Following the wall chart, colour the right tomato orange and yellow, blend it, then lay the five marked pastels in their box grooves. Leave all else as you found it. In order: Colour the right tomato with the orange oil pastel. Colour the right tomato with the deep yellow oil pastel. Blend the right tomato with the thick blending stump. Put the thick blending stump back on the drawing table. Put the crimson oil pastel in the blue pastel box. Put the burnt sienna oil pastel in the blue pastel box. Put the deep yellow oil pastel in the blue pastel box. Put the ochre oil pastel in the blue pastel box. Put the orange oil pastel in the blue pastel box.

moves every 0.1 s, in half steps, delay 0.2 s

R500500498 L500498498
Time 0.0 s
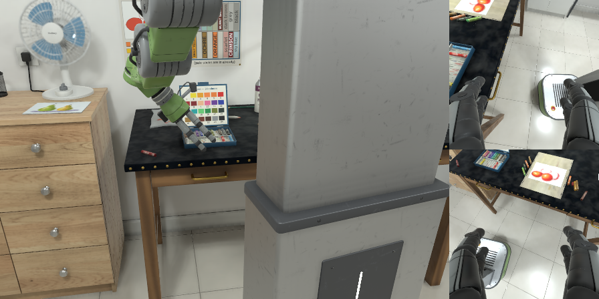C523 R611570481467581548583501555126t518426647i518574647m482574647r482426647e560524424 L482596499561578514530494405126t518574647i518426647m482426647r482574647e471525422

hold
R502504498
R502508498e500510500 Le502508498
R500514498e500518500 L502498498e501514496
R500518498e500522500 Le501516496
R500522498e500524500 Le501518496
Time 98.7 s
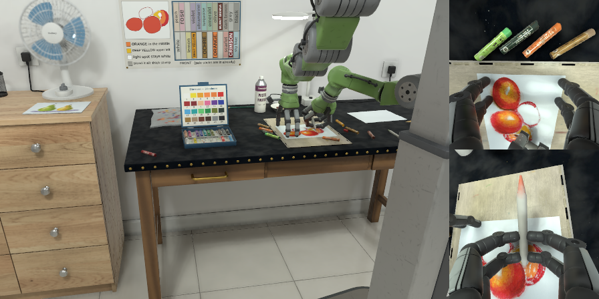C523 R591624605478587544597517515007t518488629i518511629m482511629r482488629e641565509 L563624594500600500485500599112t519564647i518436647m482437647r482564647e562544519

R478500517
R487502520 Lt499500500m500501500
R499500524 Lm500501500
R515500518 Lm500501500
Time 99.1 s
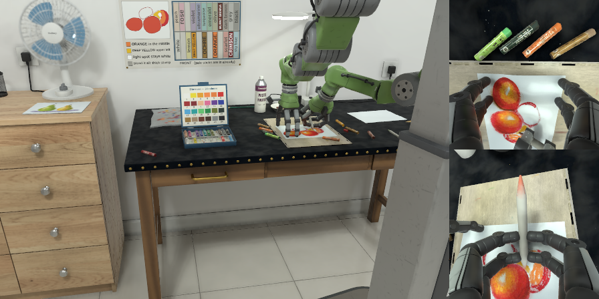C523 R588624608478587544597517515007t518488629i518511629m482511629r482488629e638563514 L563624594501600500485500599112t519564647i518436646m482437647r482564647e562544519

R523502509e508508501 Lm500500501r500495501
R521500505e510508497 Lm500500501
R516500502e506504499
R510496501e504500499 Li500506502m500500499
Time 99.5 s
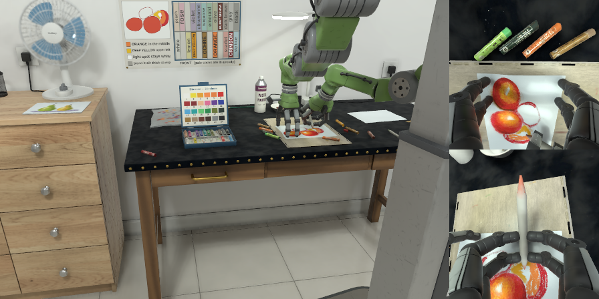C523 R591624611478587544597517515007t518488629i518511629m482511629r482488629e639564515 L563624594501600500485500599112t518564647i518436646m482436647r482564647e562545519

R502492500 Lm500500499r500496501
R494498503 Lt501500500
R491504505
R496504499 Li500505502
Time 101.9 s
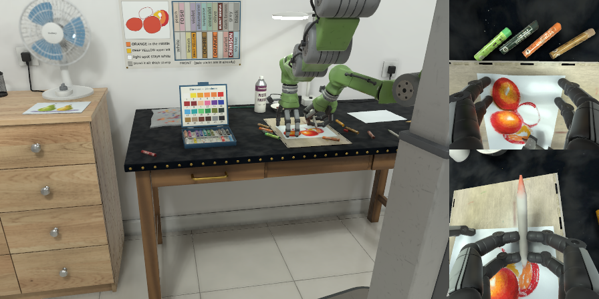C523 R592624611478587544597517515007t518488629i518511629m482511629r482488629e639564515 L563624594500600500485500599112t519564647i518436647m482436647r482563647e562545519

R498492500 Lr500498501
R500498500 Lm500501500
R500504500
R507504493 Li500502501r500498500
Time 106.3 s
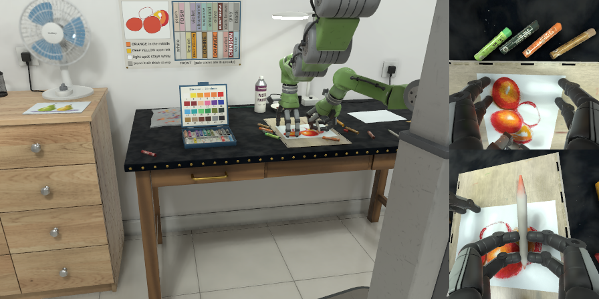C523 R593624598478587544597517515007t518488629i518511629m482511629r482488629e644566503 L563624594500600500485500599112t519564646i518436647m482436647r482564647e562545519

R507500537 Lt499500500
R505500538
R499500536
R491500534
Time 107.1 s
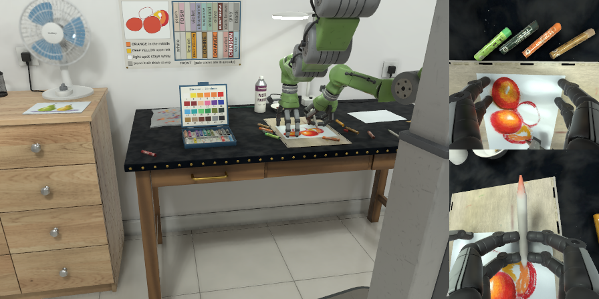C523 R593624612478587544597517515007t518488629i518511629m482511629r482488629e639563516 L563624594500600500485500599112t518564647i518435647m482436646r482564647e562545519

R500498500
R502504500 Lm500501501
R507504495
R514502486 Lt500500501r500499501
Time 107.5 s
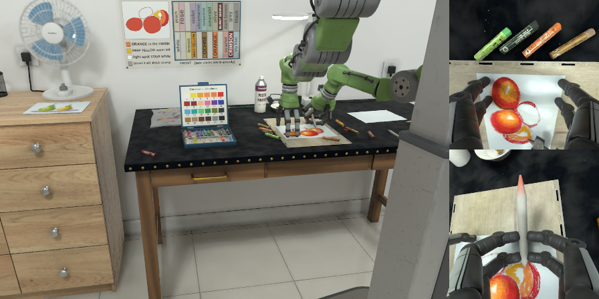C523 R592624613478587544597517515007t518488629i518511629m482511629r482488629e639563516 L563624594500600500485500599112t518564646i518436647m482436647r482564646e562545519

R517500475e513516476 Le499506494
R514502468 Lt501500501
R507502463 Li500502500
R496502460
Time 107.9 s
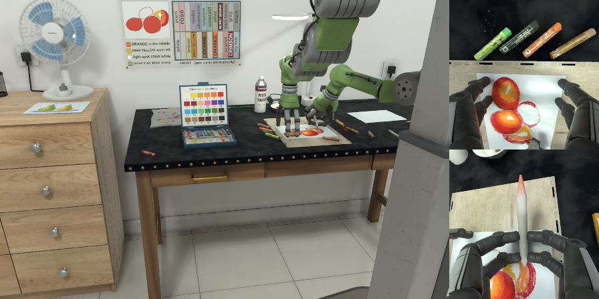C523 R595624609478587544597517515007t518488629i518511629m482511629r482488629e642565511 L563624594500600500485500599112t518564647i518436647m482436647r482564646e562544519

R492502461 Li500502500
R491502463500500500500
R489502465 Lm500501500
R488500473
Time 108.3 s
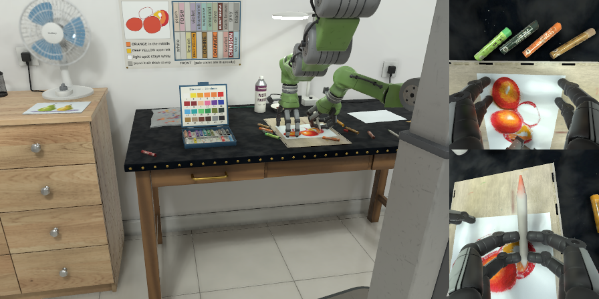C523 R595624601478587544597517515007t518488629i518511629m482511629r482488629e644567504 L563624594500600500485500599112t518564647i518436647m482436647r482564647e562544519

R499502494
R508502515
R512502529 Lt500500499
R513502535
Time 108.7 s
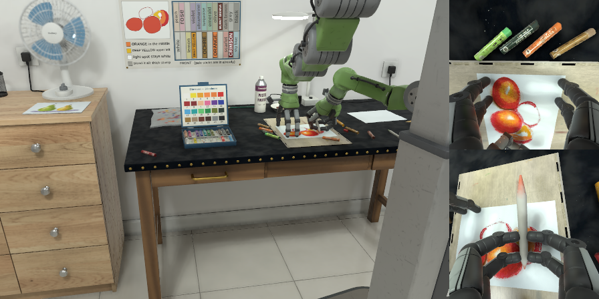C523 R594624598478587544597517515007t518488629i518511629m482511629r482488629e644567503 L563624594500600500485500599112t518564647i518436646m482436647r482564647e562545519

R510500539
R506500540
R497500537
R489500534 Lt500500501i500503501
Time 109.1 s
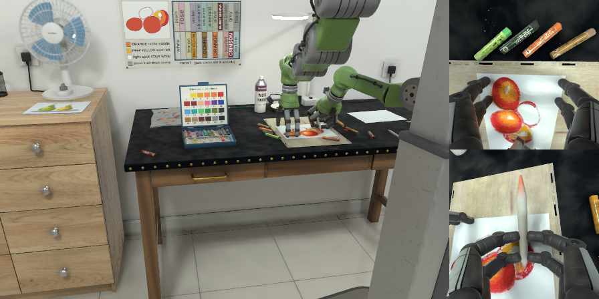C523 R596624606478587544597517515007t518488629i518511629m482511629r482488629e642566510 L563624594501600500485500599112t518564646i518436646m482436647r482564646e562545519

R483500525
R482500515 Lm500501500
R488496504
R496492501
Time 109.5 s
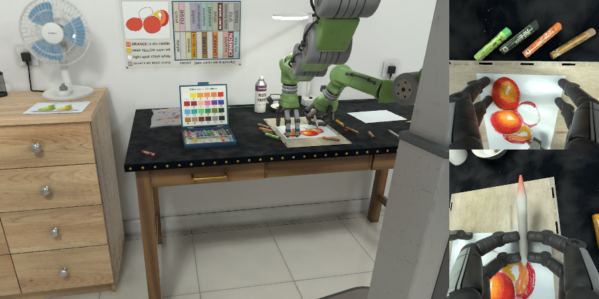C523 R593624612478587544597517515007t518488629i518511629m482511629r482488629e640564516 L563624594501600500485500599112t518564647i518436646m482436647r482564647e562545519

R500498500 Lm500501500
R502504500
R509506495
R516502488
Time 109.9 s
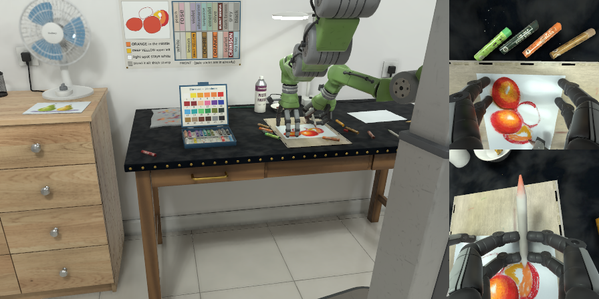C523 R593624613478587544597517515007t518488629i518511629m482511629r482488629e639564516 L563624594500600500485500599112t518564647i518436646m482436646r482564647e562545519

R519502477 Li500503502
R516502468 Lt500500499
R509500460 Lm500501501
R498502458 Li500504501
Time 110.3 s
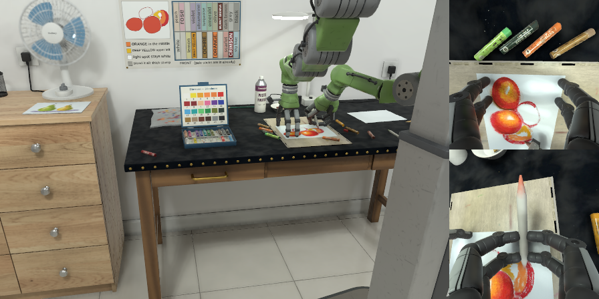C523 R596624610478587544597517515007t518488629i518511629m482511629r482488629e642565511 L563624594500600500485500599112t518564647i518436647m482436646r482564647e562545519

R492502459 Lr500499501
R487502462 Lm500499500
R483502466 Lt500500501m500499500r500498501
R484502474
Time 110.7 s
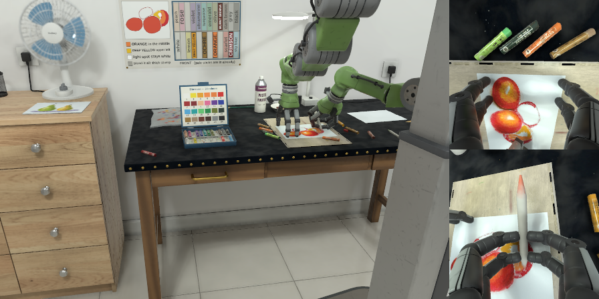C523 R595624601478587544597517515007t518488629i518511629m482511629r482488629e644567504 L563624594500600500485500599112t518564646i518436647m482437647r482564647e562544519

R497500494
R512502514
R518502528
R517502534
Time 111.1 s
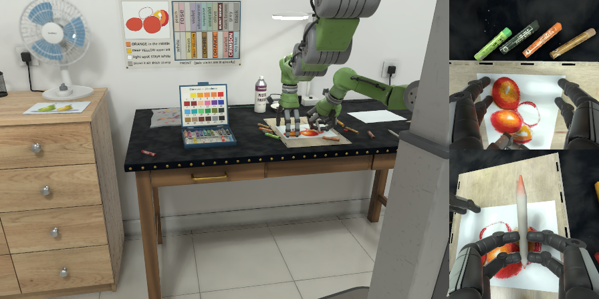C523 R594624598478587544597517515007t518488629i518511629m482511629r482488629e644567503 L563624594500600500485500599112t518564647i518436647m482436647r482564647e562544519

R512500539
R506500542 Lm500499499r500498500
R496500541 Lt500500499
R487500536
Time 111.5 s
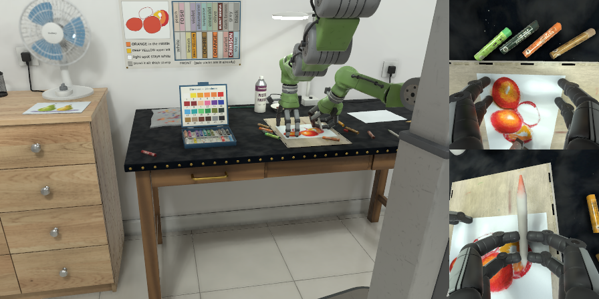C523 R597624606478587544597517515007t518488629i518511629m482511629r482488629e643565509 L563624594500600500485500599112t518564647i518436647m482436647r482564647e562545519

R479500525
R480500513
R486496504 Lm500500501
R496492499 Lt500500501
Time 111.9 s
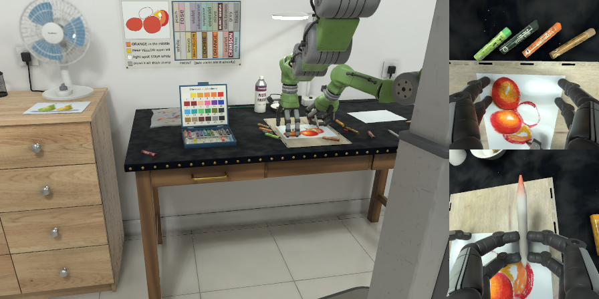C523 R594624613478587544597517515007t518488629i518511629m482511629r482488629e640563516 L563624594500600500485500599112t518564646i518435646m482435646r482564646e562545519

R500498498
R500504500 Lm500501500r500498501
hold
Li500505501
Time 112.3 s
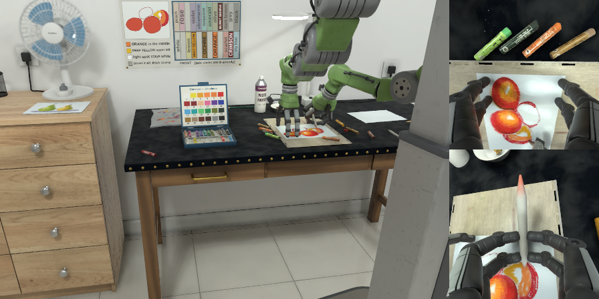C523 R593624613478587544597517515007t518488629i518511629m482511629r482488629e640563516 L563624594500600500485500599112t518564647i518436647m482435647r482564646e562545519

R500502498
hold
R502502498
R507502495
R513500492
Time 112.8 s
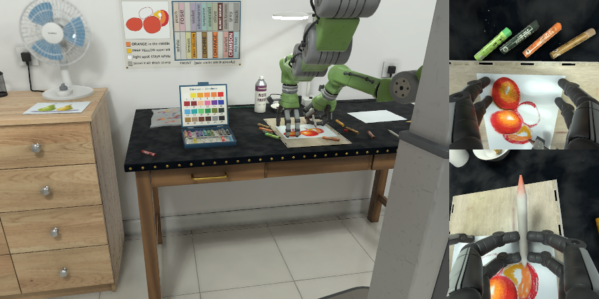C523 R593624613478587544597517515007t518488629i518511629m482511629r482488629e640563516 L563624594500600500485500599112t518564647i518436646m482436646r482564647e562545519

R518500485
R519502477 Lm500501501
R514500470
R509500464 Li500505502
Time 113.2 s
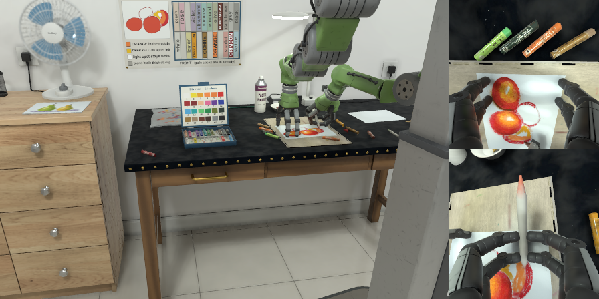C523 R597624610478587544597517515007t518488629i518511629m482511629r482488629e642565512 L563624594500600500485500599112t518564647i518436646m482436646r482564647e562545519

R499502464 Lt500500499
R491500465 Lm500502500
R487500467
R484500470
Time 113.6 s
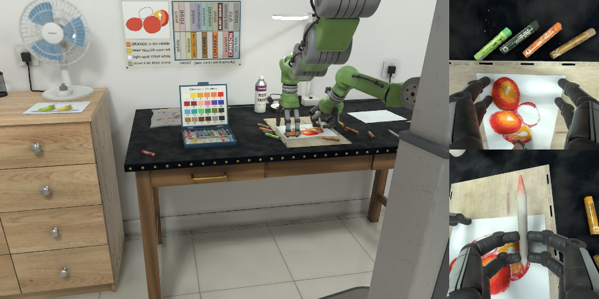C523 R597624602478587544597517515007t518488629i518511629m482511629r482488629e644566505 L563624594500600500485500599112t518564646i518436647m482436647r482564647e562544519

R480502475
R483502482 Lt500500501
R497500496 Lr500497501
R512500510 Li500505501
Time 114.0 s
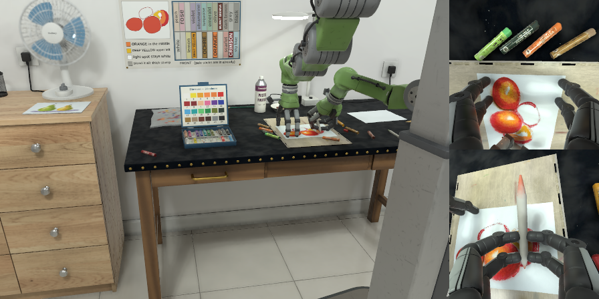C523 R593624597478587544597517515007t518488629i518511629m482511629r482488629e644566502 L563624594500600500485500599112t518564646i518436647m482437646r482564647e562544519

R519502520
R520502525 Lm500500501
R516500530
R511500535
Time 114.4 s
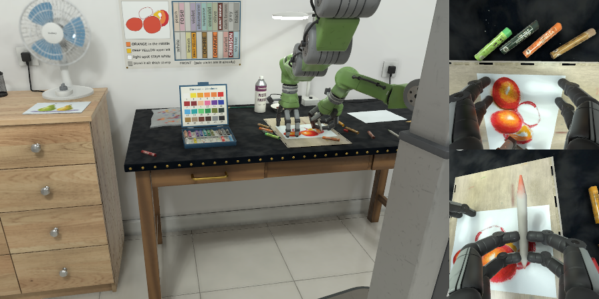C523 R597624601478587544597517515007t518488629i518511629m482511629r482488629e645566504 L563624594500600500485500599112t518564647i518436647m482436647r482564647e562545519

R503500536
R495500537
R486500532 Lr500497501
R481500525
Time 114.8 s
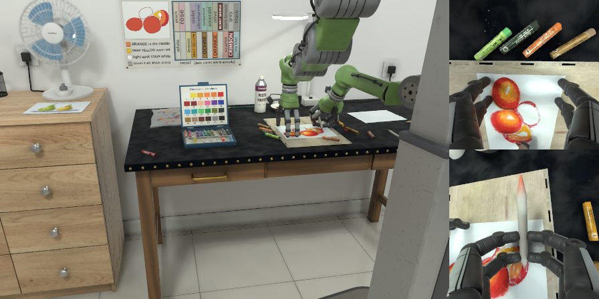C523 R598624609478587544597517515007t518488629i518511629m482511629r482488629e643565511 L563624594501600500485500599112t518564647i518436647m482436647r482564647e562544519

R480500515 Lm500500499
R483500508 Lt500500499
R490496503
R496492501
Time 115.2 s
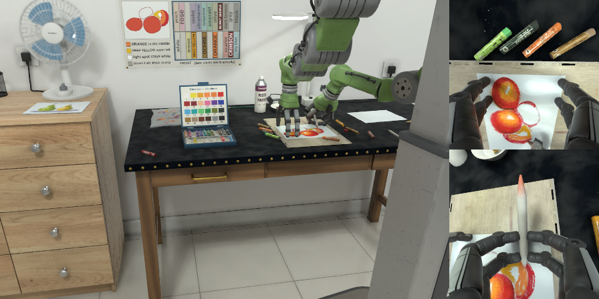C523 R594624613478587544597517515007t518488629i518511629m482511629r482488629e640563515 L563624594501600500485500599112t518564647i518436646m482436646r482564647e562545519

R498498500
R500504500 Lt500500501
R508504497
R515502494
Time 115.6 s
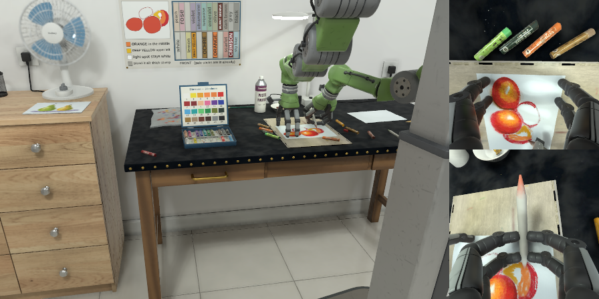C523 R593624613478587544597517515007t518488629i518511629m482511629r482488629e640563516 L563624594500600500485500599112t518564646i518436646m482436646r482564647e562545519

R520502485 Lm500500501
R523502477
R518500467t500508495i500488494m500487494r500514493 Li500506502
R509502462 Lr500497500
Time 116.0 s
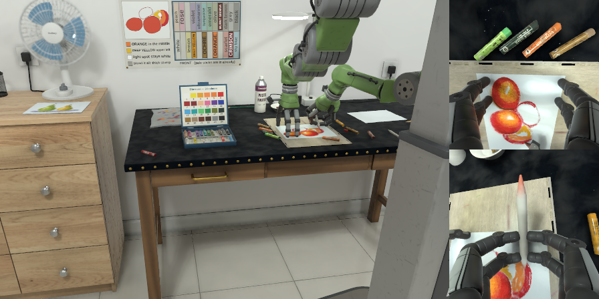C523 R597624610478587544597517515007t518488629i518511629m482511629r482488629e642564512 L563624594500600500485500599112t518564647i518436646m482436647r482564647e562545519

R498502460
R492502461
R485502466e505512477 Le499504496
R480502471 Lt500500499
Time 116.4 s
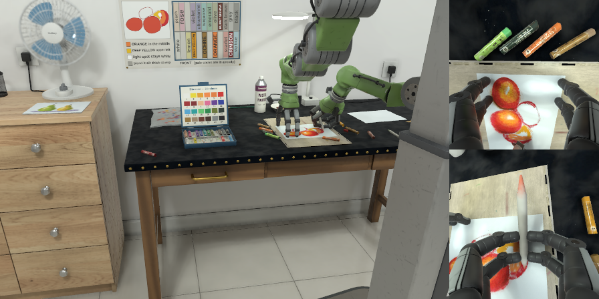C523 R598624602478587544597517515007t518488629i518511630m482511630r482488629e645566505 L563624594500600500485500599112t518564647i518436647m482436647r482564646e562544519

R477502477
R479502483
R495502495 Lr500498501
R515502508 Lm500500499
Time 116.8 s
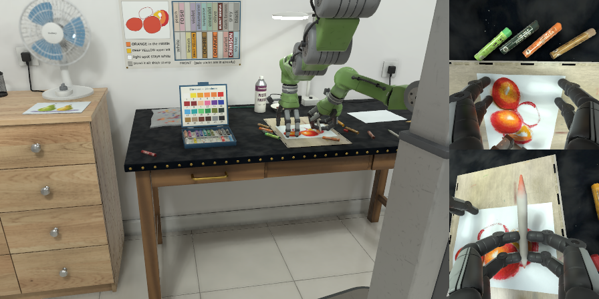C523 R593624597478587544597517515007t518488629i518511630m482511630r482488629e645567502 L563624594500600500485500599112t518564646i518436647m482436647r482564646e562544519

R525502517
R525502523
R518502530 Li500505501m500499500
R513502537 Lt500500501
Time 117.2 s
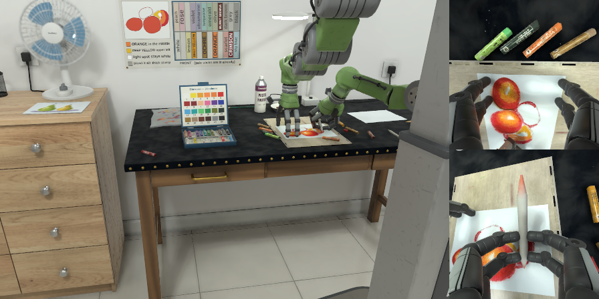C523 R597624600478587544597517515007t518488629i518511630m482511630r482488629e645567503 L563624594500600500485500599112t518564646i518436647m482436646r482564646e562544519

R504502540 Lr500497502
R493502539
R485502534
R480502527
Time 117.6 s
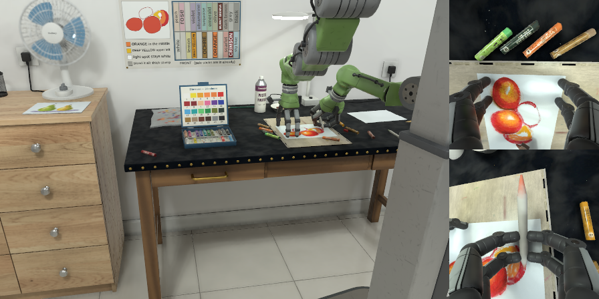C523 R598624609478587544597517515007t518488629i518511630m482511630r482488629e643565511 L563624594500600500485500599111t518564647i518436646m482435646r482564647e562544519

R476502516
R479500507
R488496502 Lr500498500
R496492501
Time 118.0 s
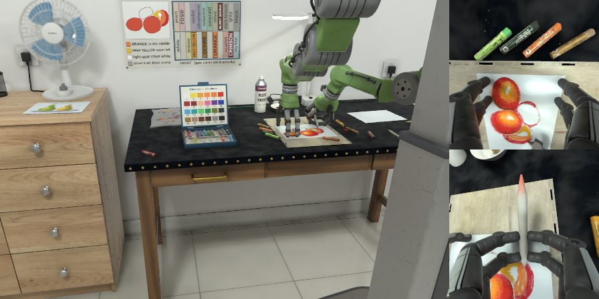C523 R594624613478587544597517515007t518488629i518511630m482511630r482488629e640564515 L563624594500600501485499599112t518564647i518436646m482435646r482564647e562545518

R500482500
R503472495500500500500i500487492m500487491 Lm500501501
R521468463493498495500
R541472430484496488500
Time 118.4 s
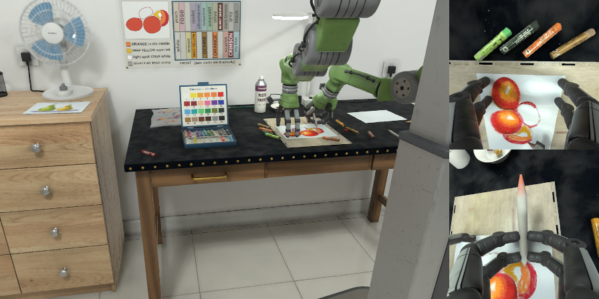C523 R594620613478587544597517515007t518488629i518511630m482511630r482488630e640563515 L563624594500600500485500599112t518564647i518436646m482435646r482564647e562544519

R551472414480498485500 Li500506502
R552472412477498483500 Lm500502500
R552472412477498483500
R549474418477498483500 Lt500500499m500502500
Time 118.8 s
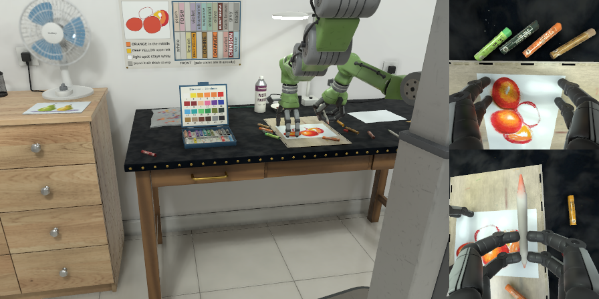C523 R604614595486594532598509515007t518488629i518511629m482511630r482488630e645562505 L563624594500600500485500599112t518564647i518436647m482435647r482564647e562544519

R529484449
R510494482493500495500
hold
hold
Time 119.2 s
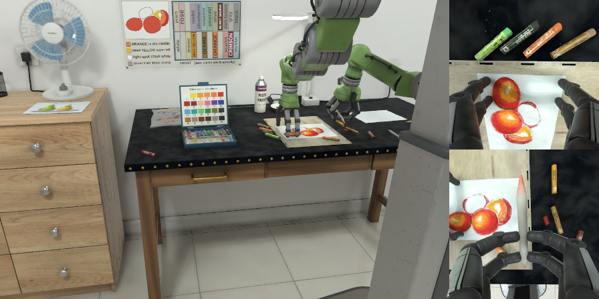C523 R611611583493597523599503515007t518488629i518511629m482511630r482488630e647560500 L563624594500600500485500599112t518564646i518436647m482436646r482564647e562544519

R496500501 L499498492t500500501
R494500501500496500500e499498504 L499476492e500516486
R492498503500494500500e497504508 L495444495m500499500r500499500e498512484
R490498503500492500500e495506511 L488420490502498500500i500497499r500501500e494504483
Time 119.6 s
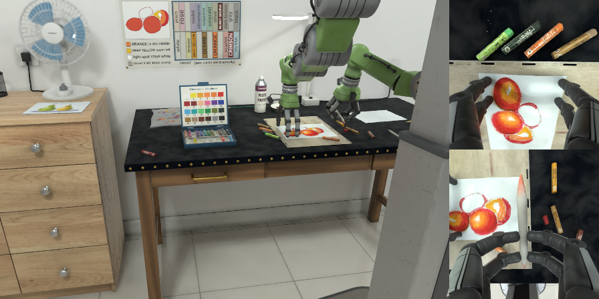C523 R611611584493597522599503516007t518488629i518511629m482511630r482488630e647559500 L562623593500600500485500599108t518564647i518440648m482437647r482563647e562546517

R484498504500488500500e494506513 L466420474504492499500i500495499
R481498507500486502500 L440432462508488499500
R479500509502484502500 L423446452510484501500i500497499
R477500511502482500500 L416458447510482501500
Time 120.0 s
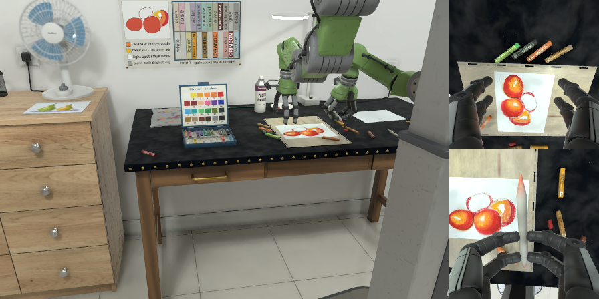C523 R608611586491597521597504524007t518488629i518511629m482511630r482488630e645560503 L556606589500600504480496598111t518564647i518437647m482436647r482563647e559549509

R476498514502480500500 L414462447510482501500e469528450
R474500514500478500500 L412464448508482501500
R474502514500476502500 L414464447508482501500
R472500516502476502500 L414462447510482503500
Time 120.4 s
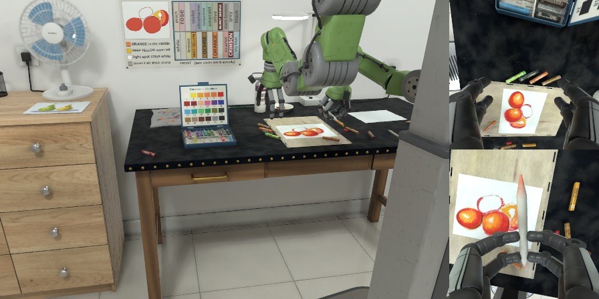C523 R602611589488597520592503539007t518488629i518511629m482511630r482488630e643561507 L537598579499599513467487594112t518564647i518436647m482436647r482564647e552555497

R472500516502476502500 L414462446510482503500
R472498516502476502500 L416462445510482503500
R474498516502478502500 L414464447510482503500
R474500516502478500500 L416464449509484505500
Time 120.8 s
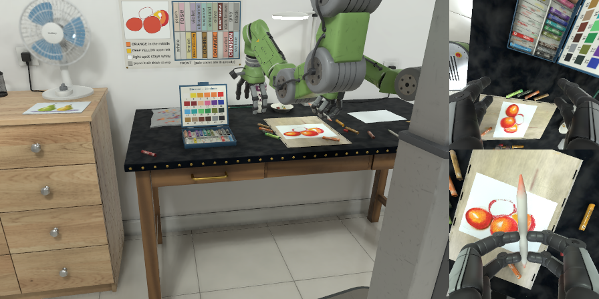C523 R596612593484597518583504555007t518488629i518511629m482511630r482488630e640560512 L518590568495598521455479587112t518564647i518436647m482436647r482564647e547557487

R474500516500478500500 L416462447509484505500
R474498516500478502500 L416462447511482505500
R476500514502478502500 L418464449511482505500
R477500511502480502500 L418464447509482507500
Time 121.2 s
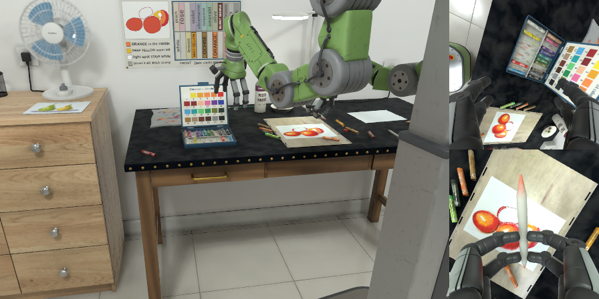C523 R590612596481597515573504568007t518488629i518511629m482511630r482488630e637558518 L499582557490595529445471578112t518564647i518436647m482436647r482564647e542557481

R481498511500484502500 L418462447509482507500
R483498510500486502500 L420462449509484507500
R485498508500488502500 L427466454509484507500
R489500506502490500500 L434468459507486507500
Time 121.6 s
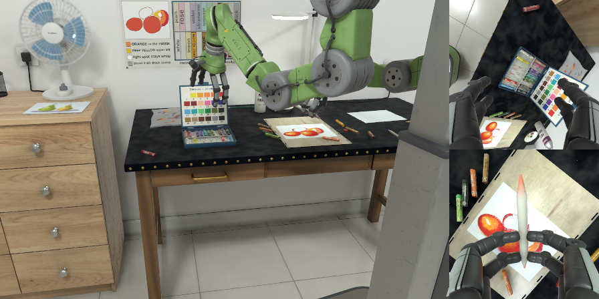C523 R585612599478597513563504577007t518488629i518511629m482511630r482488630e634556523 L481574546482592534437463568112t518564647i518436647m482436647r482564647e537556477

R492500503502492500500 L442472464507488505500
R496498503e497496505 L453478470505490505500e477502497
L475488481503494504500
L495494493
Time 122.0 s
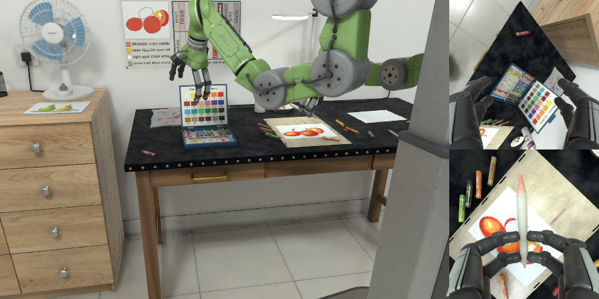C523 R583612600477597512559503581007t518488629i518511629m482511630r482488630e633555524 L468568538475590537433457560112t518564647i518436647m482436647r482564647e532555475

hold
hold
hold
hold
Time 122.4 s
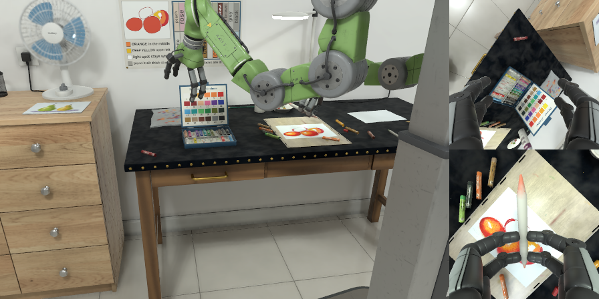C523 R583612601477597512559503581007t518488629i518511629m482511630r482488630e633555524 L467568538475590537432456559112t518564647i518436647m482436647r482564647e531556475

L504498499
R504498497t500507496i500488493r500514492 L506498501
hold
hold
L502498498
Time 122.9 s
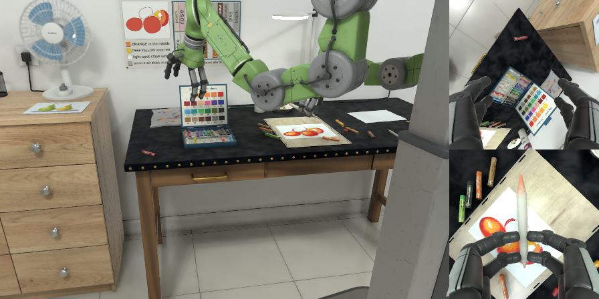C523 R583612600477597512559503581007t518488629i518511629m482511630r482488629e633555524 L467568538475590537432457559112t518564647i518436647m482436647r482564647e532556475

hold
B502502500
B508507500
B516514500
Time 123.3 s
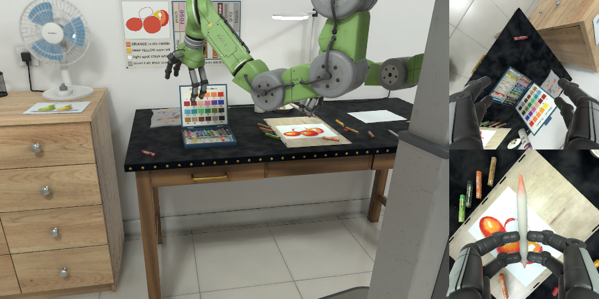C523 R583612600477597512559503581007t518488629i518511629m482511630r482488629e633555524 L467567538474589537432456559112t518564647i518436647m482436647r482564647e531556475

R496502501 B525521501
B533528501
B539534501
B544539501
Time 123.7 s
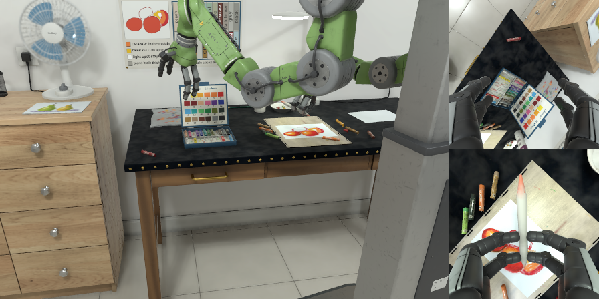C523 R572612607477596513559504581007t518488629i518511629m482511630r482488629e621555531 L456567544474589537432456559112t518564647i518436647m482436647r482564647e520556481

B547542501
B549543501
B550543502
B548541502
